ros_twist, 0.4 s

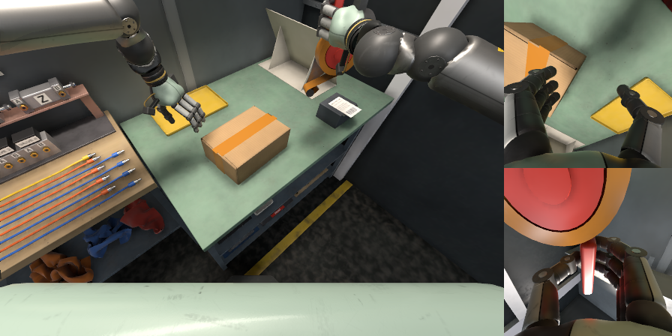R 725 -210 433, 100 5 -7, -5 99 -9, 16, tips 0 -17 144, 23 18 146, 0 16 146, -23 14 146. L 621 218 176, 1 -20 -98, 34 92 -19, 92, tips 0 56 145, 23 -54 146, 0 -54 146, -23 -54 147. Base. Head 0 55. Camera 128 -1 622, 57 0 -82, 0 -100 0

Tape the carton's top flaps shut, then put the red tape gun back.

right_twist: {linear: {x: 0.004, y: -0.010, z: 0.003}, angular: {x: 0.01, y: 0.00, z: -0.04}}
right_gripper: {position: 0.001}
right_thumb: {thumb_x: 0.000, thumb_y: 0.000, thumb_z: 0.000}
right_index: {index_x: 0.000, index_y: 0.000, index_z: 0.000}
right_middle: {middle_x: 0.000, middle_y: 0.000, middle_z: 0.000}
right_ring: {ring_x: 0.000, ring_y: 0.000, ring_z: 0.000}
left_twist: {linear: {x: -0.001, y: 0.002, z: 0.000}, angular: {x: 0.00, y: -0.01, z: 0.00}}
left_gripper: {position: 0.093}
left_thumb: {thumb_x: 0.000, thumb_y: 0.000, thumb_z: 0.000}
left_index: {index_x: 0.000, index_y: 0.000, index_z: 0.000}
left_middle: {middle_x: 0.000, middle_y: 0.000, middle_z: 0.000}
left_ring: {ring_x: 0.000, ring_y: 0.000, ring_z: 0.000}
cmd_vel: {linear: {x: 0.000, y: 0.000}, angular: {z: 0.000}}
head: {pan: 0.00, tilt: 0.00}
